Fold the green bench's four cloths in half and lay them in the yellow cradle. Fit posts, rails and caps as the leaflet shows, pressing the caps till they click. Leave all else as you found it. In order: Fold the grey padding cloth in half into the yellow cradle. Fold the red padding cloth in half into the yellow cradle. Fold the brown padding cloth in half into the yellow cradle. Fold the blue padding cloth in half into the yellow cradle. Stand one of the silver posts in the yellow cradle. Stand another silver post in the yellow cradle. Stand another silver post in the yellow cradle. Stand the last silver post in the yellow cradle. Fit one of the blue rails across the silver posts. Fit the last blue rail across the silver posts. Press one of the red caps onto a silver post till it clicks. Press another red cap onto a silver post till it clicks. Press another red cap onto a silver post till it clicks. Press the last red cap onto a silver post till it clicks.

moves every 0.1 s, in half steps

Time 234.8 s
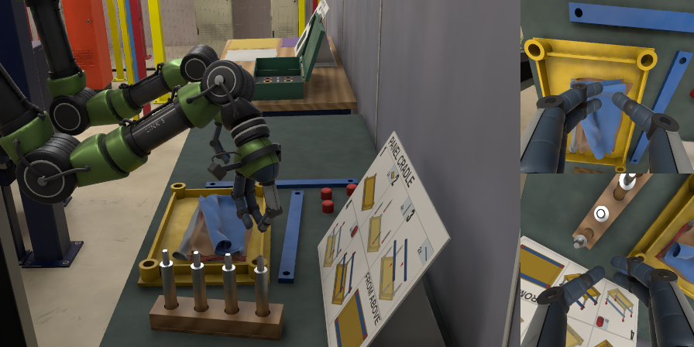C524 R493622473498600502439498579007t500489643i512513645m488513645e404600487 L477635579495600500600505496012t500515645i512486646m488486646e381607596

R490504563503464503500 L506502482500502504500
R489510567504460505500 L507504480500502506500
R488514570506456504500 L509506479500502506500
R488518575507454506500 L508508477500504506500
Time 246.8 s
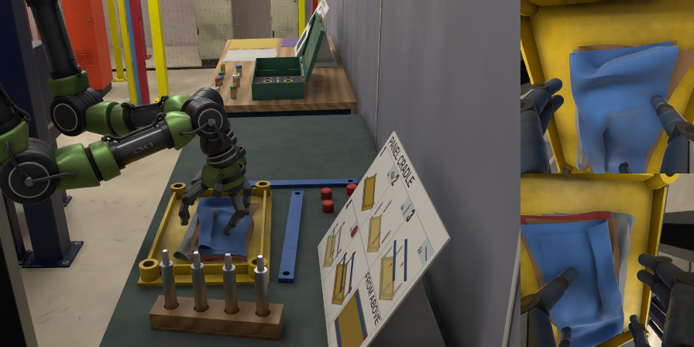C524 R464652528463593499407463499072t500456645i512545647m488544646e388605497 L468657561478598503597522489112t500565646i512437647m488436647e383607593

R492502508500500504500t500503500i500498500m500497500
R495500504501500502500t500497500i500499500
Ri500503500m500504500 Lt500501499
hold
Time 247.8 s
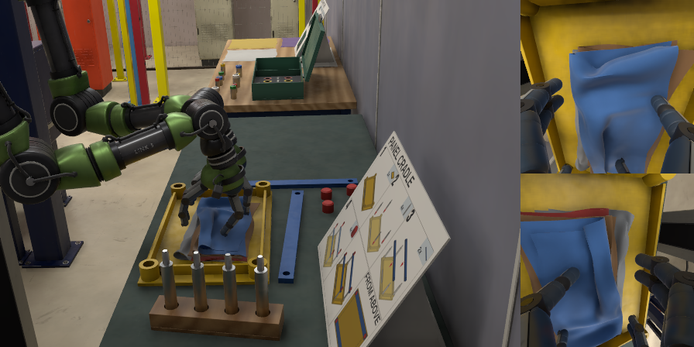C524 R463652529462592500408462499069t500456645i512543647m488542647e388604497 L468657561478597503597522489112t500565645i512437647m488436647e383607593

R484510498
R481508497 Lt500500501
R480508498
R480504498
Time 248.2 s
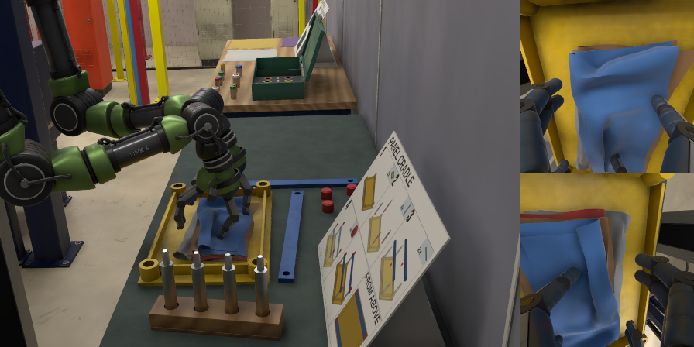C524 R461654528462593500407462499069t500456645i512543647m488542647e386605496 L468657561478598503597522489111t500565646i512437647m488436647e383607593

R478500499
R478498499
R478494499
R480492498
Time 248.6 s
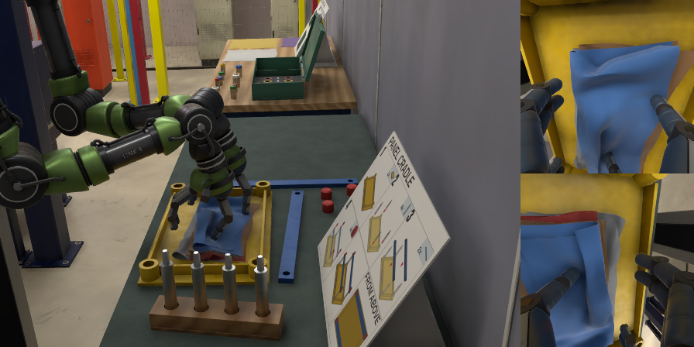C524 R458654528462593500407462499070t500455645i512543647m488543647e383606495 L468657561478598503597522489111t500565646i512437647m488436647e383607593

R480490498 Lt500501499
R480488498t500501500 L498502501501500502500
R480488500500500500500
R482486499
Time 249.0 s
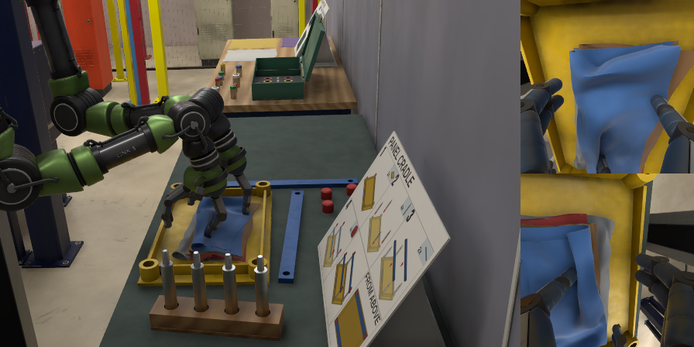C524 R455653528462593500407462499070t500455645i512543647m488543647e380606494 L468657561478597503597522489111t500565645i512437647m488436647e383607593

R482486499
R482486499
R480488500
R478490499
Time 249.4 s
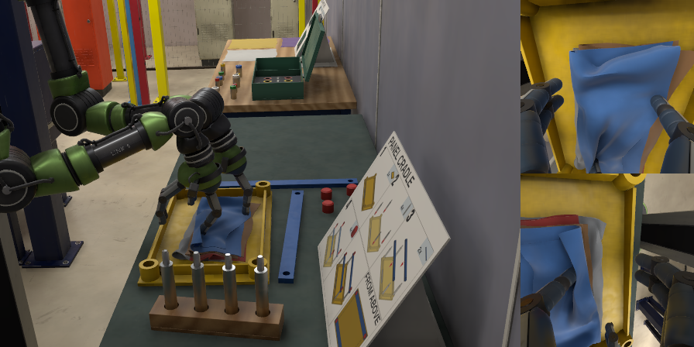C524 R452650528462593500407462499070t500455645i512543647m488543647e378607493 L468657561478597503597522489111t500565645i512437647m488436647e384607593

R478492499
R477494497
R478496499t500502500 L498500501t500501500
R477500497
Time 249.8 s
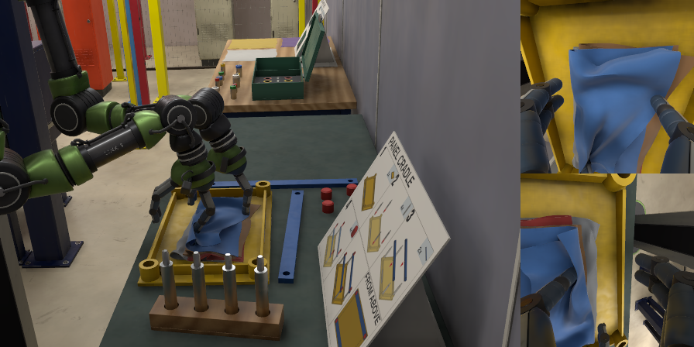C524 R448649528462593500407462499071t500455645i512543647m488543647e376607492 L468657561478597503597522489111t500565645i512437647m488436647e384607593

R478502499
R478502499
R478504499t500503500
R478504499
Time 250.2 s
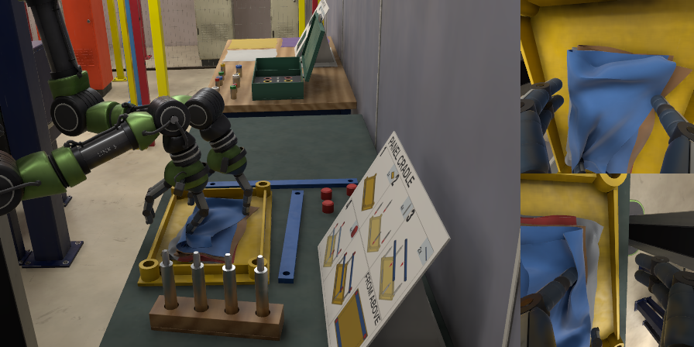C524 R445650527462593500407462499070t500456645i512543647m488543647e373608491 L468657561477597503597523489112t500565645i512437647m488436647e384607593

R478504499
R480504500
R484504498t500499500
R488504498
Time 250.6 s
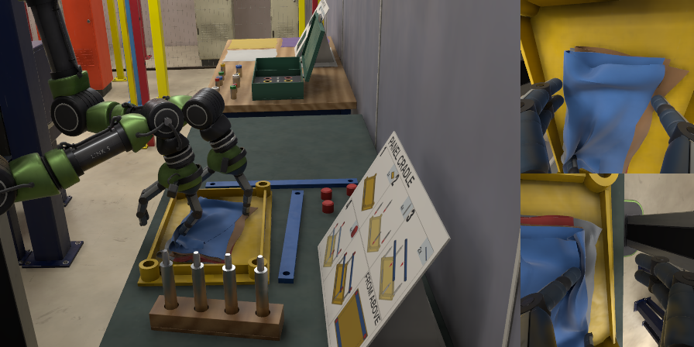C524 R442651527462593500407462499068t500457645i512543647m488543647e370608490 L468657561477597503597523489112t500566645i512437647m488436647e384607593

Lt500499500
R496500500
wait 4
R500500500
R502500499
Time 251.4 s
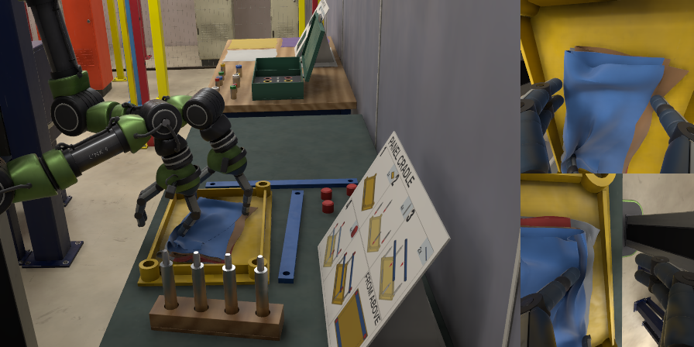C524 R441651527462593500407462499069t500456645i512543647m488543647e369608490 L468657561477597503597523489111t500565645i512437647m488436647e384607593

R504502500
R506504500499500498500
R508504499
R510506498
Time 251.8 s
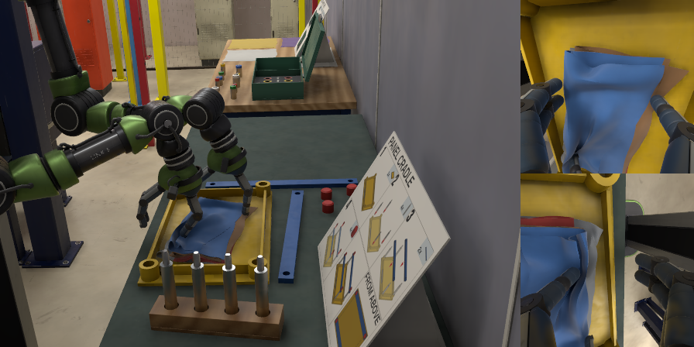C524 R442652527463593499407463499069t500456645i512543647m488543647e370608490 L468657561477597503597523489111t500565645i512437647m488436647e384607593

R512506497
R510506498
R510506498
R509506496
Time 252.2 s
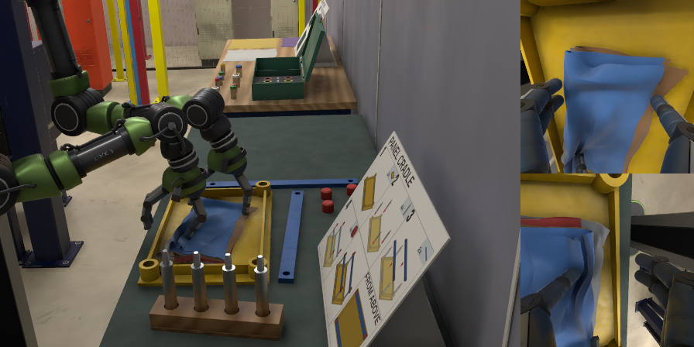C524 R444653527463593499407463499069t500456645i512543647m488543647e371608490 L468657561477597503597523489111t500565645i512437647m488436647e384607593

R510506498
R512504497
R510504498
R510502498
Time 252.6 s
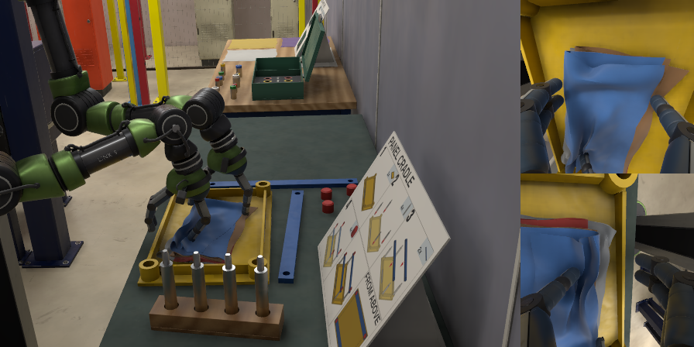C524 R446654526463593499407463499069t500456645i512543647m488543647e373607491 L468657561477597503597523489111t500565645i512437647m488436647e384607593

R508502499
hold
R502500499
hold
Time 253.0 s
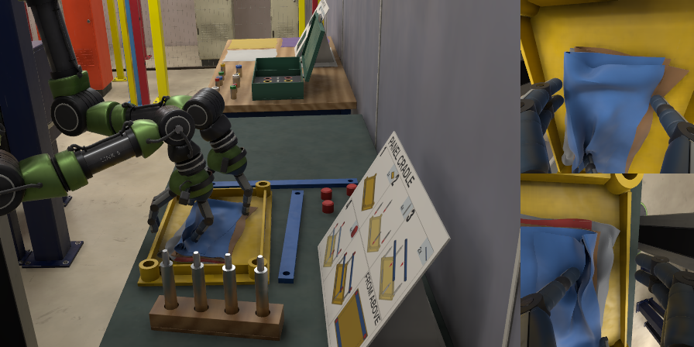C524 R448654526463593499407463499069t500456645i512543647m488543647e374607491 L468657561477597503597523489111t500565645i512437647m488436647e384607593

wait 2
Rt500499500
hold
R500500500
R502500499
R504500498
R506500498
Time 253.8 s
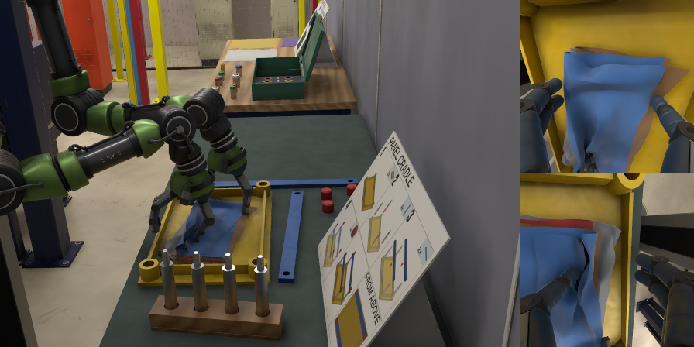C524 R448654526463593499407463499069t500456645i512543647m488543647e374607491 L468657561477597503597523489111t500565645i512437647m488436647e384607593

R508502499503500501500
R510502498
R512500497
R514500496
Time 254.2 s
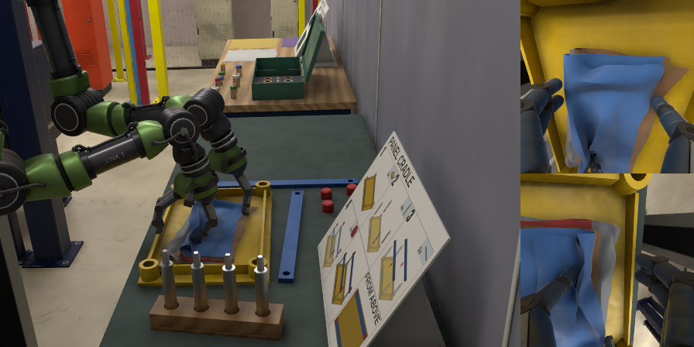C524 R450655526462593500407462499069t500456645i512543647m488543647e376607492 L468657561477597503597523489111t500565645i512437647m488436647e384607593

R514500496
R512500497
R512500497
R510500498
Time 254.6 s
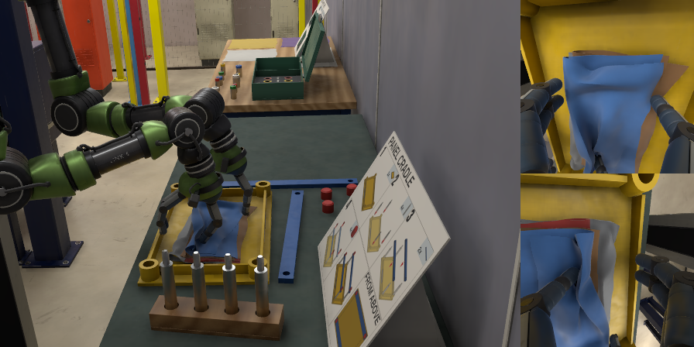C524 R453655525462593500407462499069t500456645i512543647m488543647e377607492 L468657561477597503597523489111t500565645i512437647m488436647e384607593

R510500498
R506500500
R504498500
hold
